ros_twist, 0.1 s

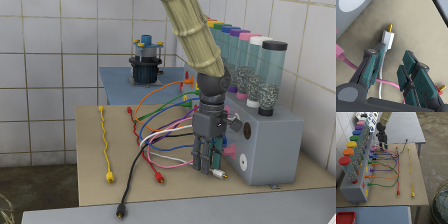R 769 -450 34, 1 0 -100, -89 -45 -1, 35. Base. Camera 327 -1335 503, 32 89 -32, 94 -32 5

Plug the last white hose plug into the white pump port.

twist: {linear: {x: 0.002, y: -0.002, z: -0.039}, angular: {x: -0.19, y: -0.09, z: -0.01}}
gripper: {position: 0.036}
cmd_vel: {linear: {x: 0.000, y: 0.000}, angular: {z: 0.00}}
